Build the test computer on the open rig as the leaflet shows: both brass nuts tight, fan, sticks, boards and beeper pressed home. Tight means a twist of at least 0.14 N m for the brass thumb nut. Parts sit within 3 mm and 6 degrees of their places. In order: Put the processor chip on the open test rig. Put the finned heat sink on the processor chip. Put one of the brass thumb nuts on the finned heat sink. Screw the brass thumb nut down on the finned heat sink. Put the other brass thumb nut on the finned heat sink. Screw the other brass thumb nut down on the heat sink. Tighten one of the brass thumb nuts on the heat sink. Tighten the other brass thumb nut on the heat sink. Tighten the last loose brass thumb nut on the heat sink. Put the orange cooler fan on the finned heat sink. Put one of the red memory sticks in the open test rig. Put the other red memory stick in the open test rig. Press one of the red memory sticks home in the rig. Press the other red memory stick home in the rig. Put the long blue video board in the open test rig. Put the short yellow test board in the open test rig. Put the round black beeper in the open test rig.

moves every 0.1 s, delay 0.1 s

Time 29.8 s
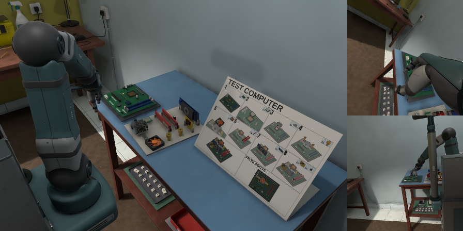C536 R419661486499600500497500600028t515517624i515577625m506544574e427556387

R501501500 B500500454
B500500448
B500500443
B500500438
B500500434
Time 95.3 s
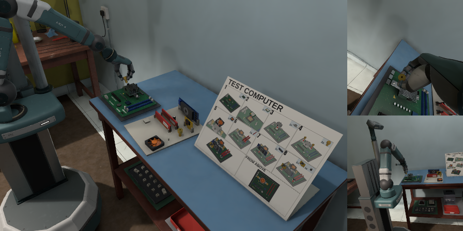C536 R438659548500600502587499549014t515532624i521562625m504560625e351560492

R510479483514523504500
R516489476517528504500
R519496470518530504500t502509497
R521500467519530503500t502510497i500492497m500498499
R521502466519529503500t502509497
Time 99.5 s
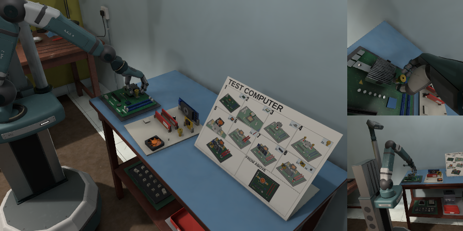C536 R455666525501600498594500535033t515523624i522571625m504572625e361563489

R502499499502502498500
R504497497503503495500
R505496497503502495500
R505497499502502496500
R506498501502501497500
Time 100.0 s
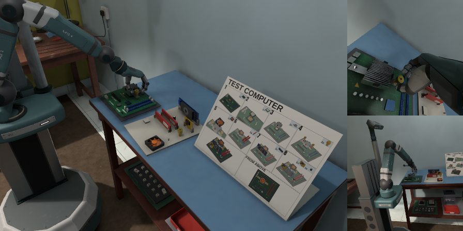C536 R456665525506600501594494533033t515523624i522571625m504572625e360562488

R506500503
R502500506500499499500t500501500
R498500509500498500500
R498499512500498500500t502506500
R502498514500498500500t503507500
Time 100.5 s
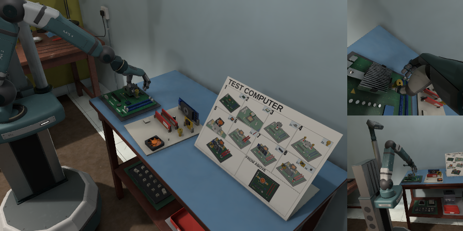C536 R457664527508600503594491533039t513518625i522571625m504572625e360563489

R508501513500498500500t503508499
R513505508t502508499
R513506498500501500500
R510504490500503500500t499501500
R505501487500503500500t498498500
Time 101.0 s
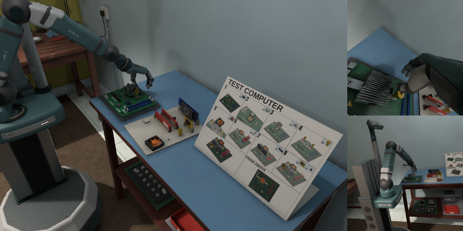C536 R462664531508600503593492534031t518526624i522571625m504572625e364565491

R502501487500502500500t495496500
R497502489500502500500t494494501
R494502491t494492501
R491502493t495489502
R489501496t497486502
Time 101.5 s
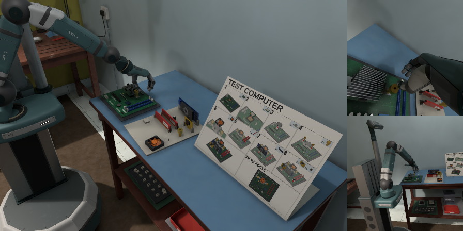C536 R463664526508600503595491530025t515531623i522571625m504572625e364564489

R489501500500499500500t499486502
R490501504t502487501
R491500508500498500500t505492501
R493500510500497500500t506497501
R497499512t504501500
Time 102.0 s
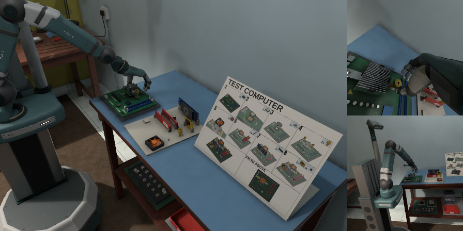C536 R458664526508600503594491532041t512515625i522571625m504572625e360563489

R501498513500498500500t502505500
R508501511t500507499
R513504507
R512505498500501500500t499505499
R510504490500502500500
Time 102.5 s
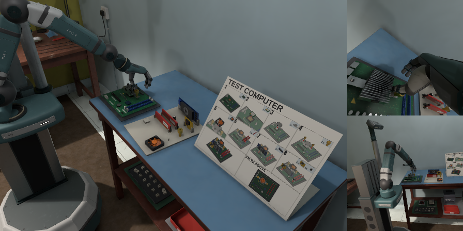C536 R460664532508600503593491535037t517519625i522571625m504572625e363564491

R506502486500503500500t496503500
R502502486t493500500
R497502488500501500500t492497501
R494502491500501500500t493493501
R491502494t494490502
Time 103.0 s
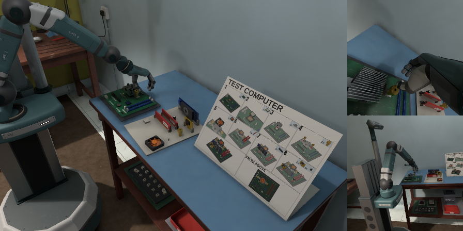C536 R463664526508600503595491531026t517530623i522571625m504572625e364565490

R489501496t497488502
R490501500500499500500t500487502
R491501504t502489501
R492500507500498500500t505493501
R492499509500498500500t507497500
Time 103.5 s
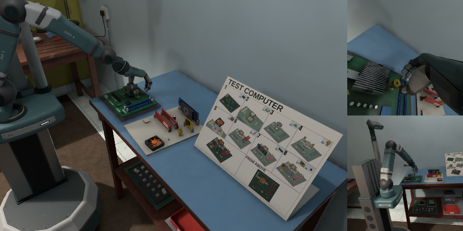C536 R459664525508600503595491531037t508519625i522571625m504572625e361563489

R496498512500498500500t506501500
R501498514500498500500t505503500
R508501511500498500500t501505500
R513505506t500505500
R513505498500501500500t499505499
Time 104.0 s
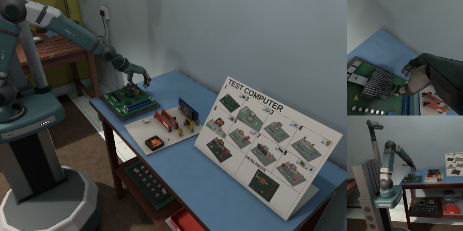C536 R459663531508600503593491535038t516518625i522571625m504572625e361563490

R510503490500503500500
R505502486500503500500t496503499
R502502486500502500500t493500500
R497502488500502500500t491496501
R494502490t492493501
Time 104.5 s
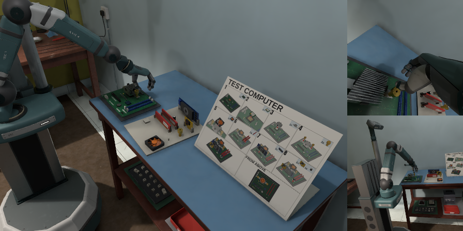C536 R463664528508600503594491532027t519529623i522571625m504572625e364565490

R491502493t494490501
R490501497t497488502
R490501500500499500500t500488502
R491501503t502489502
R494501503500499500500t505492501
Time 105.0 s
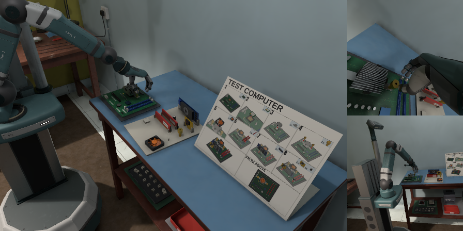C536 R460664525508600503595491531033t508523624i522571625m504572625e362563489

Rt506497501
Rt505501500
Rt504503500
Rt504505500
Rt504506499
R499500502t504507499
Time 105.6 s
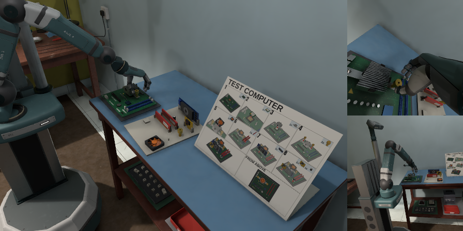C536 R458664526508600503594491532041t514516625i522571625m504572625e361563489

R496500506500499500500t504508499
R497498510500498500500t504508499
R500496513500497500500t504509499
R505498513
R511504510t501506499
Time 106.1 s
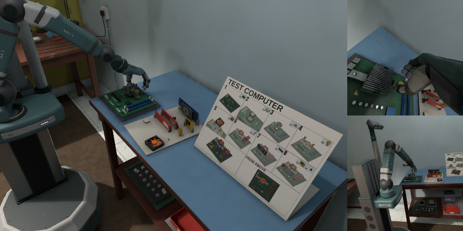C536 R457663529508600503594492534035t517521624i522571625m504572625e360563490

R513506503t498499500
R511504494500502500500t497497501
R507502488500503500500
R504501486500503499500t497496501
R500502487t495494501
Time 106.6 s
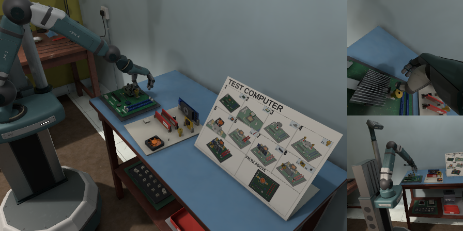C536 R463665529508600503594492533029t519527624i522571625m504572625e364565491

R495503489500501500500t494492501
R492503492t493489501
R489502495t494486501
R489501498t497484502
R490501502t501486502
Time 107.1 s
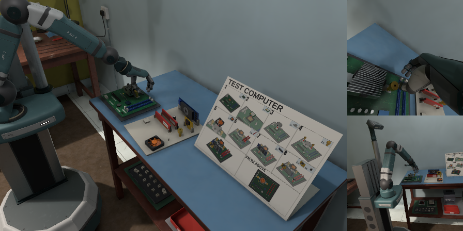C536 R461664525508600503595491531030t510526623i522571625m504572625e362563489

R491500506500498500500t504490501
R492500508500498500500t504497500
R495499510500498500500t504500500
R499497513500497500500t502506500
R505498513t501508500
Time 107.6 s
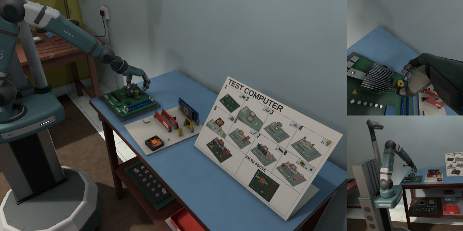C536 R457664528508600503594491533042t514514625i522571625m504572625e360563489

R511503510
R513506503
R511506493500502500500t499504499
R507503487500503500500
R504502486500503500500t495501499
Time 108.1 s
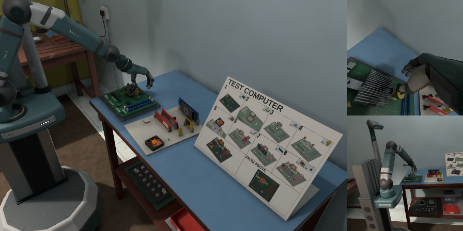C536 R462665531508600503594491534034t519522625i522571625m504572625e364565491

R500502487t491498500
R495502489500501500500t491494501
R492502492t492491501
R490502495500500500500t495488502
R490501498t498487502
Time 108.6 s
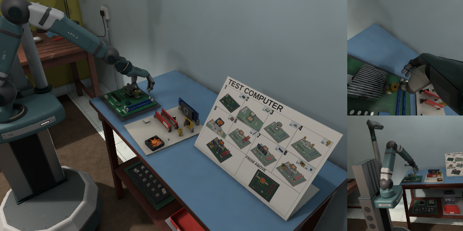C536 R462665525508600503595491530026t512530623i522571625m504572625e363564489

R490501502500499500500t501488502
R491501506500498500500t504491501
R492500508500498500500t506496501
R495499510500498500500t506500500
R499496513500498500500t504504500
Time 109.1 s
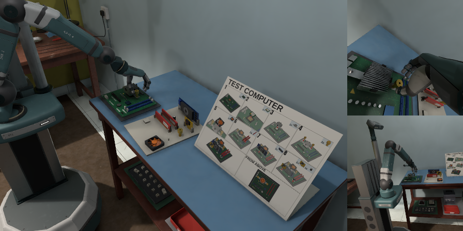C536 R458664527508600503594491533041t512515625i522571625m504572625e360563489

R505498513500498500500t501506500
R511504509
R514506502t500504500
R512505494500502500500
R507503488500503500500t498503499
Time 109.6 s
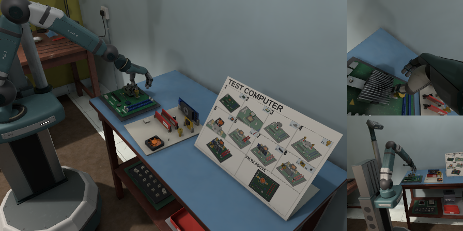C536 R461664532508600503593491535036t517521625i522571625m504572625e363565491

R504502486500503500500t494502499
R500502487t491499499
R495502489500501500500t490495500
R492502492t492492501
R490502495t495489502
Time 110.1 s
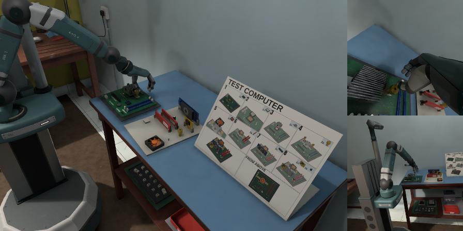C536 R463665526508600503595491531025t516531622i522571625m504572625e364565489

R490501498t498488502
R490501502500499500500t501488502
R492501504t504490501
R496500503500499500500t506495501
Rt506499501
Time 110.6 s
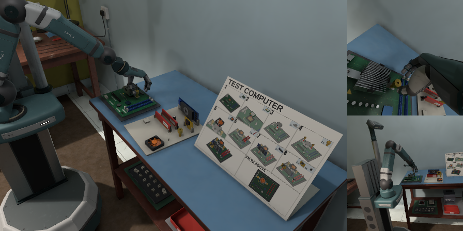C536 R459665526508600503595491531039t510517624i522571625m504572625e361563489

Rt505502500
Rt504504500
R498501502t503506500
R496501505500499500500t503507500
R496499509500498500500t502508499
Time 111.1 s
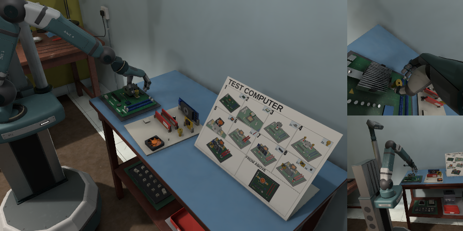C536 R458665526508600503594491532041t515516625i522571625m504572625e361563489

R500496513500497500500t501507499
R506497513t501507499
R511504510t499504499
R513507503t498500500
R512505494500502500500t498498500
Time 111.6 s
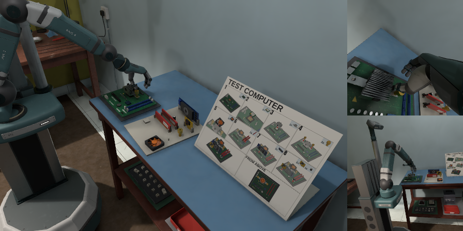C536 R460664531508600503593491535032t517524624i522571625m504572625e362564491

R508502487500503500500
R504501485500503500500
R499502487500502500500t495495501
R495503489t494493501
R492503491500501500500t494490502
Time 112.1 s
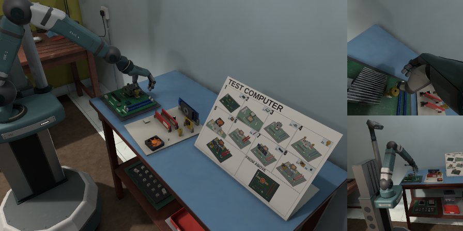C536 R464665527508600503595491531027t518529623i522571625m504572625e365565490

R489502494t495487502
R488501498500499500500t498486502
R489501502t501487501
R491500506500498500500t504491501
R492500509500498500500t505497500
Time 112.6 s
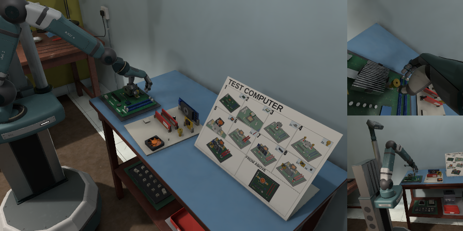C536 R459665525508600503595491531038t510518625i522571625m504572625e361563489

R495499511500497500500t504501500
R499496513500497500500t502505500
R501495511t501506500
R501498506t500506500
hold
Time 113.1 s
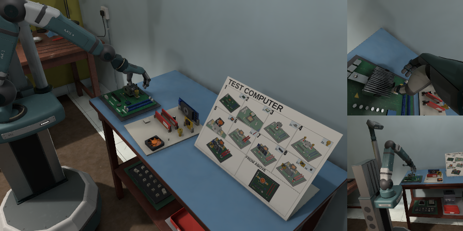C536 R458663530508600503593491535038t515518625i522571625m504572625e360563490

hold
hold
R500488500
R500478500
R499482499
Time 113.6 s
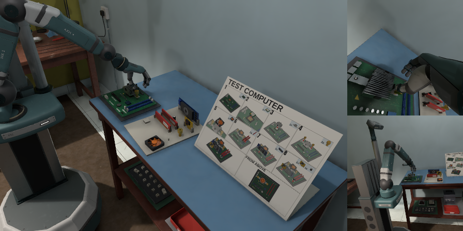C536 R458661531508600503593491535034t515522625i522571625m504572625e359563490

hold
hold
hold
R513503481500504501500
R527506461499509501500
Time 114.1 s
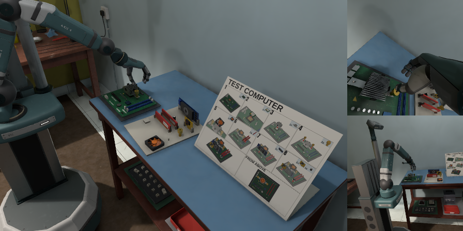C536 R458656531508600503593491535034t515522625i522571625m504572625e357561489

R533507452499510502500
R532506452499510501500
R532506451499510501500
R533507450499510501500
R533507450499510501500
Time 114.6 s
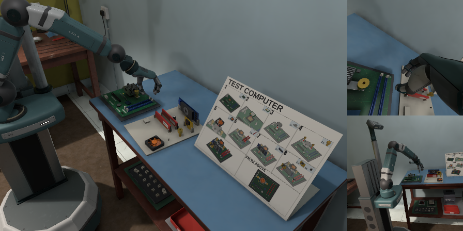C536 R473659508506600501598494519034t515522625i522571625m504572625e367565485

R532507450499509501500
R532506450499509501500
R532506450499508501500
R532507450500508501500
R532507451500508501500
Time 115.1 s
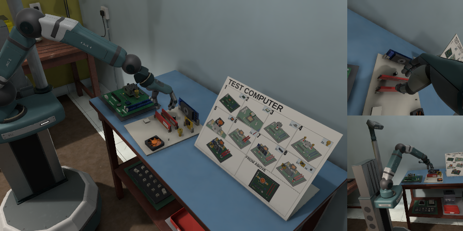C536 R490662483502600499600498502034t515522625i522571625m504572625e380574478

R532507451500507501500
R529506454499506501500
R518504470500504501500
R506502488
hold
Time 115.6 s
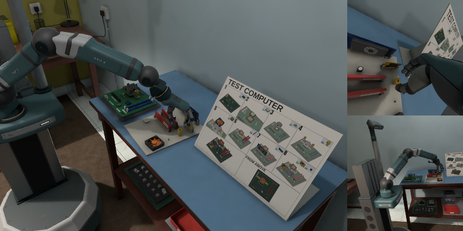C536 R505665460499600499600501490034t515522625i522571625m504572625e392586470

hold
hold
hold
R500510500
R500518500
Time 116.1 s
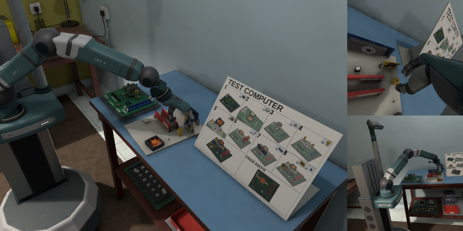C536 R505665460499600499599501490034t515522625i522571625m504572625e392587469

R500519500
R500513500
R500510499
R500509499
hold
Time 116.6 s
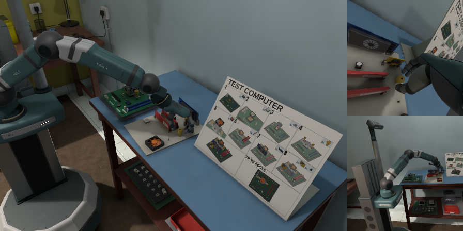C536 R505672460499600499599500490034t515522625i522571625m504572625e394589469

hold
Rt500506499i500497500m500495500
hold
Rt500506500i500497501m500495500
Rt500504500i500497500m500495500
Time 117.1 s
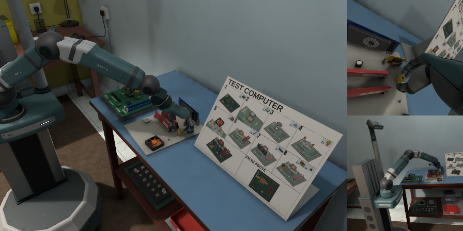C536 R505673460499600499599500490026t515527624i522568625m504567625e394589469

Rt500503500i500496500m500495500
Rt500504500i500495500m500495500
Rt500504500i500496500m500495500
Rt500504500i500495500m500495500
Rt500499500i499500500m500495500
